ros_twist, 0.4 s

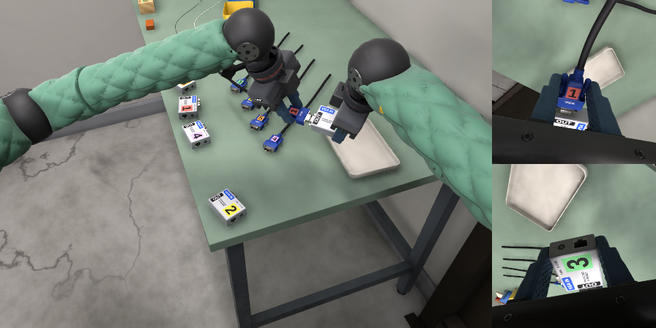R 872 -135 957, 33 27 -90, -94 0 -34, 49. L 864 -24 958, 32 -26 -91, 94 1 33, 30. Camera 275 -311 1495, 56 39 -73, 53 -85 -5

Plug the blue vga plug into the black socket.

right_twist: {linear: {x: -0.001, y: 0.002, z: 0.000}, angular: {x: 0.00, y: 0.00, z: 0.00}}
right_gripper: {position: 0.040}
left_twist: {linear: {x: -0.001, y: -0.012, z: 0.001}, angular: {x: 0.00, y: -0.02, z: 0.02}}
left_gripper: {position: 0.020}
